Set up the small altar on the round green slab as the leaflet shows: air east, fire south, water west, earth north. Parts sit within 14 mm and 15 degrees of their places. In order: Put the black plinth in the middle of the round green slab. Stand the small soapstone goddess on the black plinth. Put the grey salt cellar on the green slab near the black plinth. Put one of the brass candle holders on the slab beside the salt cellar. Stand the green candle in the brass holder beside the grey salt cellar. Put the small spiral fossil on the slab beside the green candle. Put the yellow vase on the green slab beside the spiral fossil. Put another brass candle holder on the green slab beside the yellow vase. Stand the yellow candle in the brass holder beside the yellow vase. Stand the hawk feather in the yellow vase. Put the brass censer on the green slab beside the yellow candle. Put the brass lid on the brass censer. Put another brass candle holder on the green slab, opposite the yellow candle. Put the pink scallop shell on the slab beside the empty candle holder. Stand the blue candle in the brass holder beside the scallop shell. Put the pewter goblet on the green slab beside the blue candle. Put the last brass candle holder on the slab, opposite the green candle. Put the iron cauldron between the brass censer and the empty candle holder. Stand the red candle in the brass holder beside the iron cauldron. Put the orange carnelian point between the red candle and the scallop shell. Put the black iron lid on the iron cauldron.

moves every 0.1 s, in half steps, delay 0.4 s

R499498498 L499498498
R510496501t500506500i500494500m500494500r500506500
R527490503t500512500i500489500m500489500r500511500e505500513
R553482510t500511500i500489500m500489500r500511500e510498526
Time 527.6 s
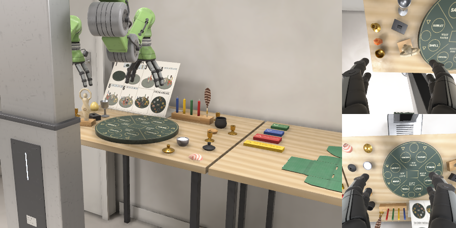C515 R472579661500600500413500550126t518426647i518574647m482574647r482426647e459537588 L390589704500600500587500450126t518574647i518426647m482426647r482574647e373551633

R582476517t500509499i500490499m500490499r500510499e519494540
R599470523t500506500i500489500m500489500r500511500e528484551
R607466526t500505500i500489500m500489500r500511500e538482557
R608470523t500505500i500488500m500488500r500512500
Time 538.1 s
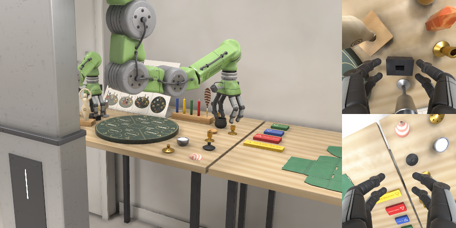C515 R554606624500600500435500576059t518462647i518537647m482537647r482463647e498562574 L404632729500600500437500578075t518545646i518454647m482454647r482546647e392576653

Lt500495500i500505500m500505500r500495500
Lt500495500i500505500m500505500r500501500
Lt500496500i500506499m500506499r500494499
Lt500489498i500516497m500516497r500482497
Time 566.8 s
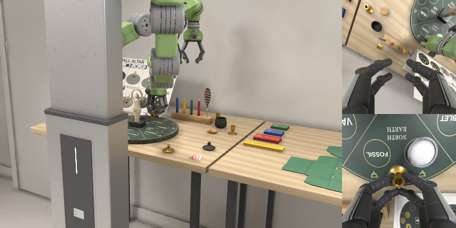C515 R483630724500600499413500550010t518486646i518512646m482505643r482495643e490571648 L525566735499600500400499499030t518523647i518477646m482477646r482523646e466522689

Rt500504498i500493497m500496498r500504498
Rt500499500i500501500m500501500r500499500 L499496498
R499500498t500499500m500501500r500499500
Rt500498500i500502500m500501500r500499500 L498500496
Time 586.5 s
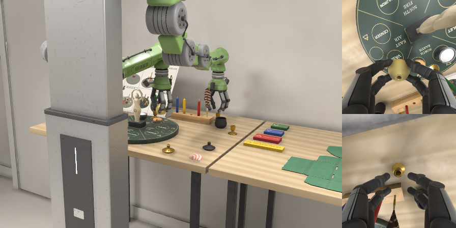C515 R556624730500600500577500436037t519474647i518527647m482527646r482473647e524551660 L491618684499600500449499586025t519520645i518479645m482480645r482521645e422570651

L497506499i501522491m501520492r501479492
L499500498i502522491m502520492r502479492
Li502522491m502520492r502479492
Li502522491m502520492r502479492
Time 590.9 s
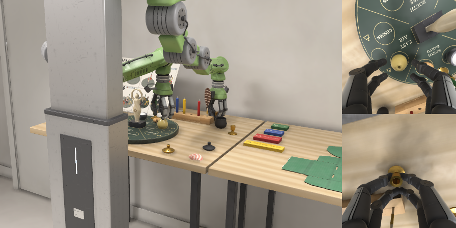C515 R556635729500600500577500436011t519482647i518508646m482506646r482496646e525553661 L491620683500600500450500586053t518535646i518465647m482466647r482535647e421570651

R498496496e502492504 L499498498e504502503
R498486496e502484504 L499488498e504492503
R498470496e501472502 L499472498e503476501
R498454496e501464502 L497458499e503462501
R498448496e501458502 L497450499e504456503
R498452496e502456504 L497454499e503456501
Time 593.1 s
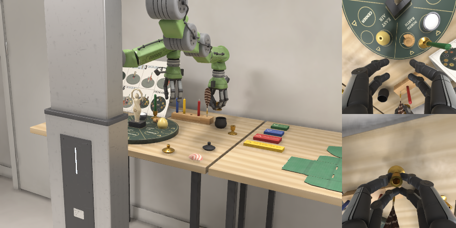C515 R557622729500600500577500436010t519482647i518508646m482506646r482496646e525540661 L503605705499600499469501595040t518529646i518473646m482473646r482527646e437555662

L537510571503520496500
L519518540504512495500r500501500
L505514513
hold
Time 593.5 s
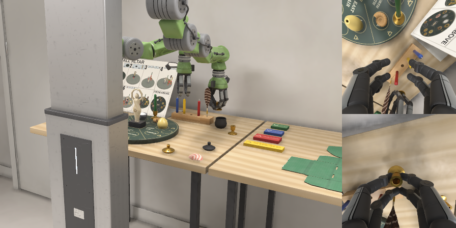C515 R557622729500600500577500436010t519482647i518508646m482506646r482496646e525540660 L518604731498600498494502600041t518529647i518472647m482472647r482528647e458544683

L498498496
hold
R496494497
R496476497 L503500496
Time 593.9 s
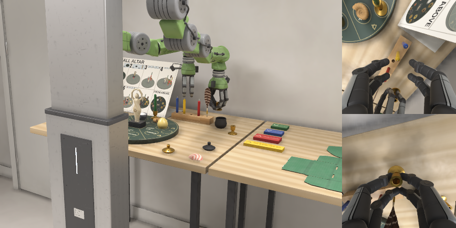C515 R557622729500600500577500436010t519482647i518508646m482506646r482496646e525540660 L520607736500600499499501600042t518529647i518471647m482471647r482529647e460542687

R500454496 L506500494
R510428481500496500500
R520412462499492498500
R529412441499488498500
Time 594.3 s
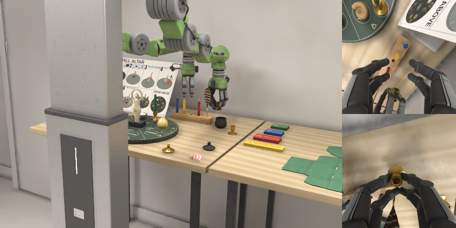C515 R556620729500600500577501436010t519482647i518508646m482506646r482496646e524540660 L521607736500600500499500600042t518529647i518471647m482471647r482529647e460542687

R526422427498486501500
R493448413496490502500
R454470402
R422494403
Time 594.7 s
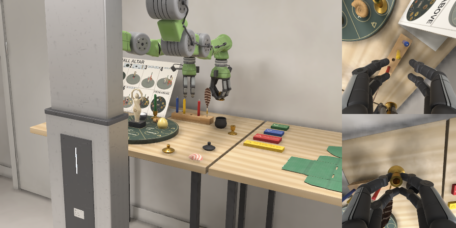C515 R560606724501600501579500439010t519482647i518508646m482506646r482496646e524540655 L522607736500600500499500600042t518529647i518471647m482471647r482529647e461542687

R406506410498502501500
R398518417496504502500
R394524419496506500500
R397530424
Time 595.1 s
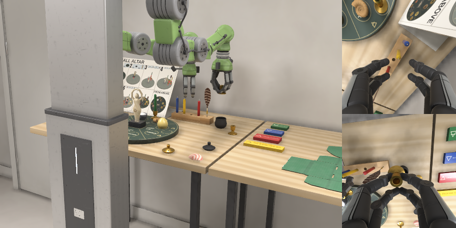C515 R554596703500600501583501444010t519482646i518508646m482506646r482496646e516544635 L522607736500600500499500600042t518529647i518471647m482471647r482529647e461542687

R398536426
R397544428497498504500
R396552431497496504500
R398560437498492501500
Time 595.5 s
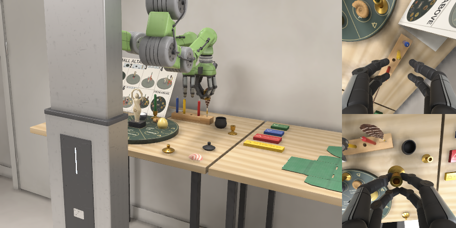C515 R535600688501600501581500441010t519482646i518508646m482506646r482496646e506550620 L521607736500600500499500600042t518529647i518471647m482471647r482529647e461542687

R400564443498490501500
R408566448498490501500
R421562455498490501500
R443554467499492503500
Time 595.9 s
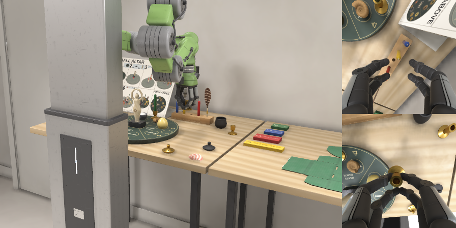C515 R511611673501600501583500444010t519482646i518508646m482506646r482496646e495557597 L521607736500600500499500600042t518529647i518471647m482471647r482529647e461542687

R469546481
R487536493501498502500
R495526498
R497514499
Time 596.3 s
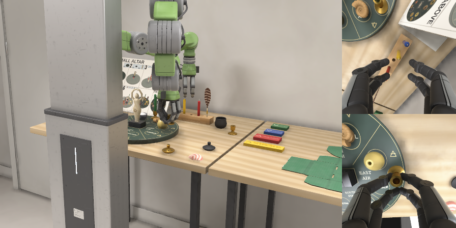C515 R495624663501600500586499450010t519482646i518508646m482506646r482496646e495561587 L521607736500600500499500600042t518529647i518471647m482471647r482529647e461542687

hold
hold
hold
hold
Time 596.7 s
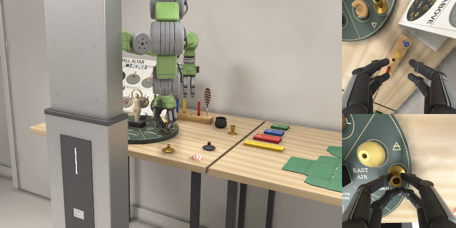C515 R494630663500600500587500450010t519482646i518508646m482506646r482496646e495563586 L522607736500600500499500600042t518529647i518471647m482471647r482529647e461542687

R499500498
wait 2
R498502501t500510496i500487494m500488494r500512494 L498516496t500494500i500506500m500506500r500494500
Rt501500500i500499500m500499500r500501500 L499534494t500488500i500511500m500512500r500488500
R499502498t500499500i500501500m500501500r500499500 L499542494t500487500i500512500m500513500r500488500
Rt500499500i500502500m500501500r500499500 L499538498t500488500i500513500m500513500r500487500
